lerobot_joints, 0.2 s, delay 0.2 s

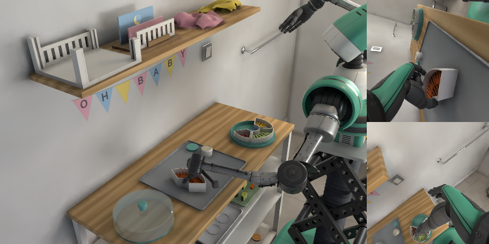R joints 29 107 15 118 -66 74 -76, 403 -269 494, 33 73 -60, 66 -63 -41, 96, tips 15 -12 123, 21 106 124, 4 106 125, -13 107 122, -28 104 102. L joints -1 56 12 82 101 -71 -121, 461 466 46, 57 2 -82, -4 100 0, 45, tips 15 -6 124, 15 -87 125, 6 -43 74, -10 -40 65, -21 -39 59. Torso joints 316. Base. Camera -252 1417 1007, 53 -68 -51, -80 -59 -4
{"right_j1.pos": 28.8, "right_j2.pos": 107.5, "right_j3.pos": 15.1, "right_j4.pos": 118.4, "right_j5.pos": -66.0, "right_j6.pos": 73.9, "right_j7.pos": -75.8, "right_grip.pos": 100, "right_thumb_x.pos": 15.0, "right_thumb_y.pos": -12.1, "right_thumb_z.pos": 123.1, "right_index_x.pos": 21.1, "right_index_y.pos": 105.6, "right_index_z.pos": 124.2, "right_middle_x.pos": 4.0, "right_middle_y.pos": 106.3, "right_middle_z.pos": 125.3, "right_ring_x.pos": -12.5, "right_ring_y.pos": 106.7, "right_ring_z.pos": 121.6, "right_little_x.pos": -28.1, "right_little_y.pos": 104.4, "right_little_z.pos": 102.2, "left_j1.pos": -1.0, "left_j2.pos": 55.9, "left_j3.pos": 11.6, "left_j4.pos": 81.6, "left_j5.pos": 101.4, "left_j6.pos": -70.8, "left_j7.pos": -120.9, "left_grip.pos": 46, "left_thumb_x.pos": 14.9, "left_thumb_y.pos": -5.6, "left_thumb_z.pos": 124.4, "left_index_x.pos": 15.1, "left_index_y.pos": -86.8, "left_index_z.pos": 125.2, "left_middle_x.pos": 6.1, "left_middle_y.pos": -43.5, "left_middle_z.pos": 73.6, "left_ring_x.pos": -9.8, "left_ring_y.pos": -40.1, "left_ring_z.pos": 65.5, "left_little_x.pos": -21.1, "left_little_y.pos": -39.1, "left_little_z.pos": 59.2, "t1.pos": 315.5, "forward.pos": 0.0, "left.pos": 0.0, "turn_left.pos": 0.0}

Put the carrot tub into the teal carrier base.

{"right_j1.pos": 29.0, "right_j2.pos": 107.3, "right_j3.pos": 14.9, "right_j4.pos": 118.5, "right_j5.pos": -66.1, "right_j6.pos": 74.1, "right_j7.pos": -75.8, "right_grip.pos": 100, "right_thumb_x.pos": 14.9, "right_thumb_y.pos": -12.0, "right_thumb_z.pos": 123.1, "right_index_x.pos": 21.1, "right_index_y.pos": 105.6, "right_index_z.pos": 124.2, "right_middle_x.pos": 3.9, "right_middle_y.pos": 106.3, "right_middle_z.pos": 125.3, "right_ring_x.pos": -12.6, "right_ring_y.pos": 106.7, "right_ring_z.pos": 121.6, "right_little_x.pos": -28.1, "right_little_y.pos": 104.4, "right_little_z.pos": 102.2, "left_j1.pos": -1.9, "left_j2.pos": 56.7, "left_j3.pos": 13.1, "left_j4.pos": 83.3, "left_j5.pos": 101.7, "left_j6.pos": -71.2, "left_j7.pos": -119.4, "left_grip.pos": 30, "left_thumb_x.pos": 15.9, "left_thumb_y.pos": -24.8, "left_thumb_z.pos": 123.4, "left_index_x.pos": 17.0, "left_index_y.pos": -66.9, "left_index_z.pos": 124.3, "left_middle_x.pos": 6.1, "left_middle_y.pos": -43.5, "left_middle_z.pos": 68.3, "left_ring_x.pos": -9.8, "left_ring_y.pos": -40.1, "left_ring_z.pos": 61.1, "left_little_x.pos": -20.2, "left_little_y.pos": -40.1, "left_little_z.pos": 54.4, "t1.pos": 315.6, "forward.pos": 0.1, "left.pos": 0.0, "turn_left.pos": 0.0}
